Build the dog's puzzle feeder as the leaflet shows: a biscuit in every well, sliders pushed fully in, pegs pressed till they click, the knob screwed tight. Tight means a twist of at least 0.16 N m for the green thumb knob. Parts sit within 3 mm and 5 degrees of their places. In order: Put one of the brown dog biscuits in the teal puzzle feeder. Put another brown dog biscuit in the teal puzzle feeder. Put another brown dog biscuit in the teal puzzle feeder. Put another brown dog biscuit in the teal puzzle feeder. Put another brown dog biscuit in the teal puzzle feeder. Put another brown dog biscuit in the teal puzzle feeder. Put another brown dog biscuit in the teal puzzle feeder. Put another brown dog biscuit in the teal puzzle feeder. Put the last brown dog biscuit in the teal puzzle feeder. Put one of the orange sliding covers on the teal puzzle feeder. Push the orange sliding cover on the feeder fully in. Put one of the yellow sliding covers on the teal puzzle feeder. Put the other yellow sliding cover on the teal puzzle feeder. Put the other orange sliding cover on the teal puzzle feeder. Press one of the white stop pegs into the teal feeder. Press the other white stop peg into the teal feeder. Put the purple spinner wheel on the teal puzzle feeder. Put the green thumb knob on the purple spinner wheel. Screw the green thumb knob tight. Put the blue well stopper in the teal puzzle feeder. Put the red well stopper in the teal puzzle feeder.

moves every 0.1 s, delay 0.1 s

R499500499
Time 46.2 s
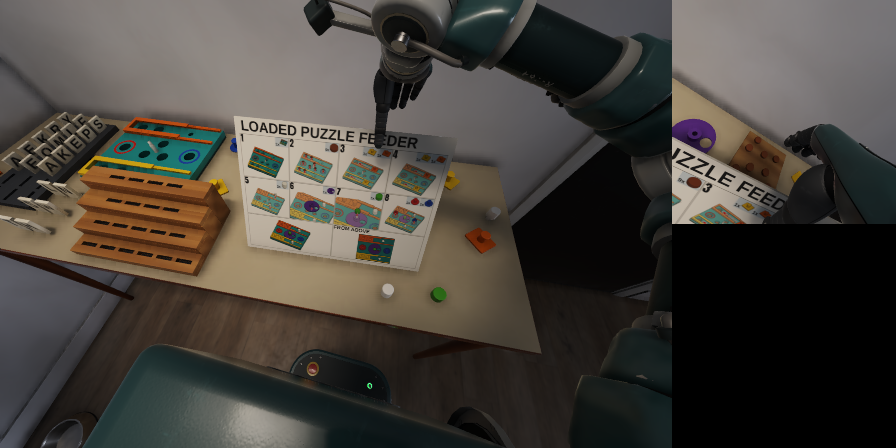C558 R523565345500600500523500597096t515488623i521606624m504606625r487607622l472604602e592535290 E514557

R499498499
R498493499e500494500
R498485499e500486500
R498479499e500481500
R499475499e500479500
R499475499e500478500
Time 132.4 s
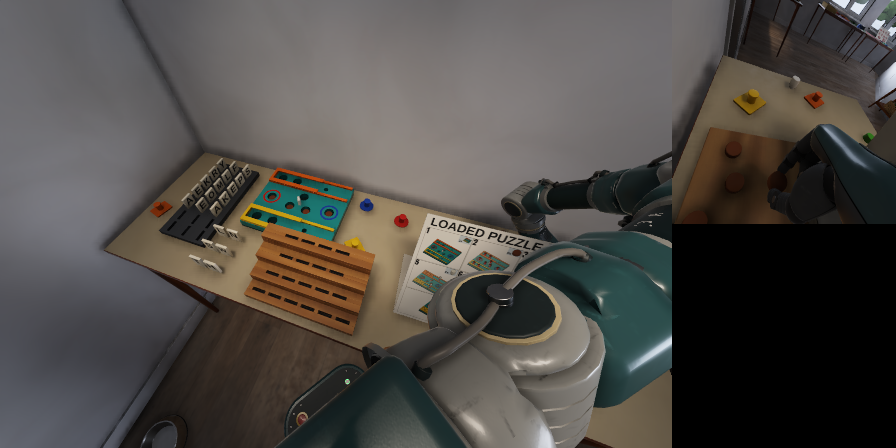C555 R639654334511599512574500433010t515528624i515562626m507544564r490541557l479541552e610545292 E465554

R462472516500482500500m500500501e505495488
R462475516500481500500i501493498r500500501
R460478517500481500500l500500501
R458481517500482500500t500507499m500500501
R454484519500482500500
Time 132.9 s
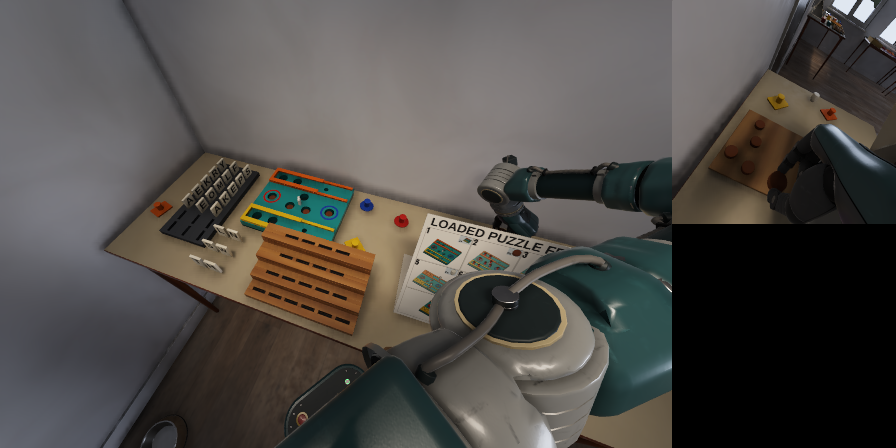C555 R618641344506599515592500462011t516528624i515562626m507544565r490542558l478541553e612540286 E465554

R452486521500484500500
R450489521501489500500
R449492521501493500500
R449494522500494500500
R450495522500495500500
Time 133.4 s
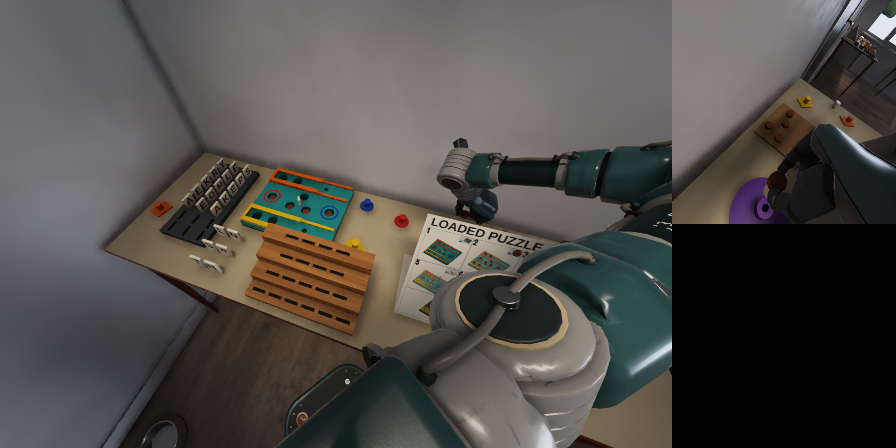C555 R595635354503599517598500482011t515528625i515562626m507544565r490542558l478541553e609544293 E466554

R450496521500495500500
R449497521500494500500
R449499521501494500500
R450500521501494500500
R450500521500494500500e470514530
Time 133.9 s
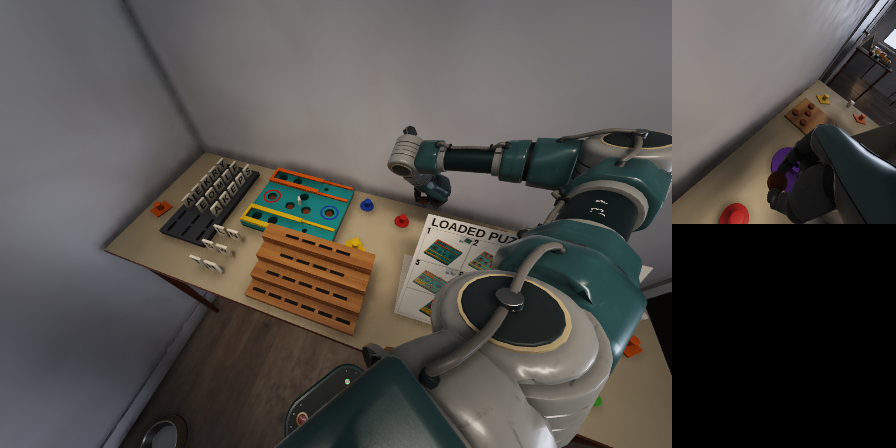C555 R565633367501598517600500494011t515528625i515562626m507544565r490542558l478541553e599554309 E466554

R450500521500494500500
R450499521501493500500
R450500520501493500500
R450500521501493500500
R450500521500494500500
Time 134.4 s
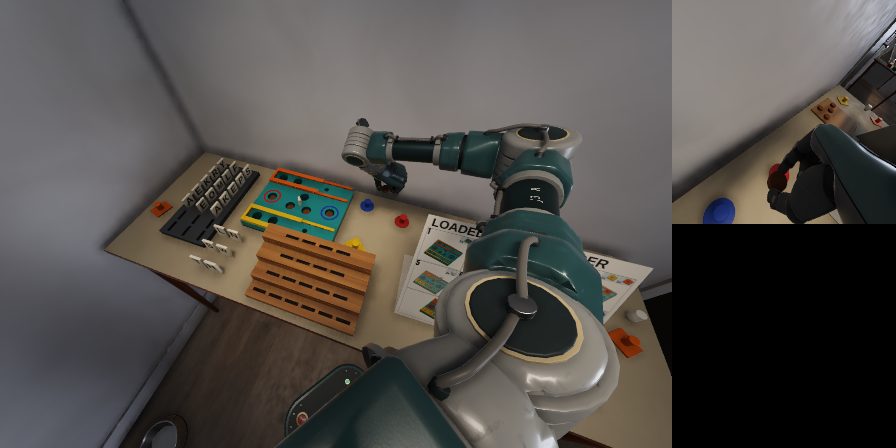C555 R541633378499598518600500505011t515528625i515562626m507544565r490542558l478541553e581562324 E466554

R450501520500494501500
R450500520501494501500e455506518
R450501520501494500500
R450502519501494500500
R450504518500495500500
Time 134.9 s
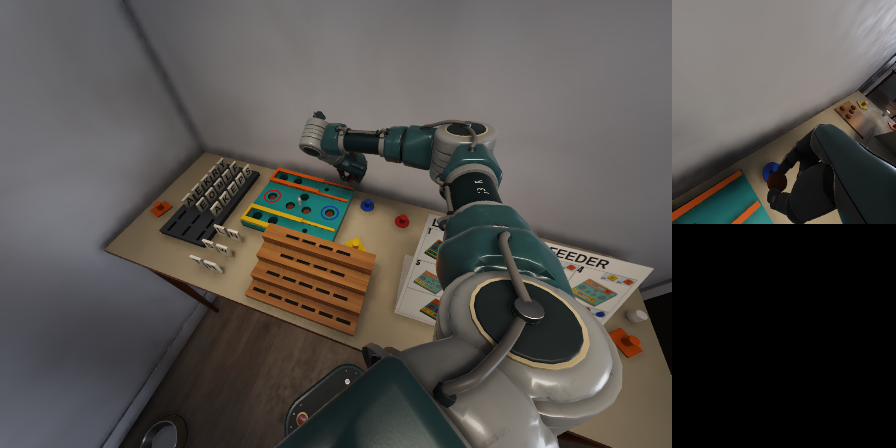C555 R511634391497598517598500518011t515528625i515562626m507544565r490542558l478541553e557567334 E465554

R450505517500495500500
R449508515
R450512511
R457518503501501500500
R467525496
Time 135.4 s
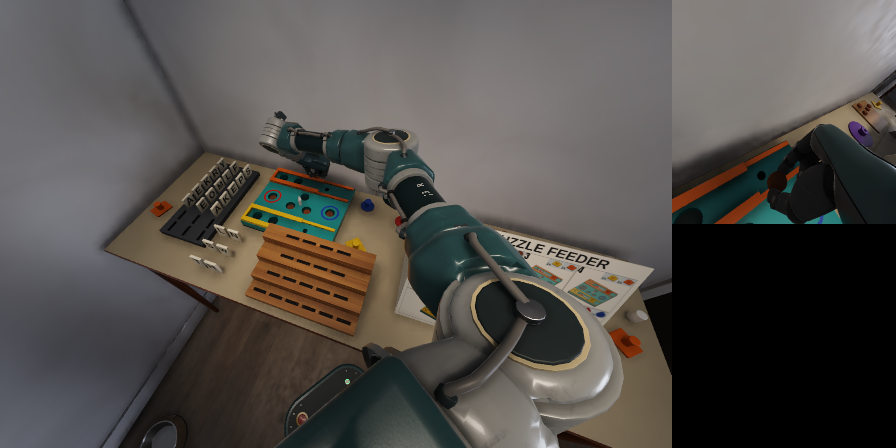C555 R484640399496599516597500523011t515528625i515562626m507544565r490542558l478541553e527572335 E465554

R477532489501501500500e466513487
R485535484
R491528487501501501500
R496521492
R499510497
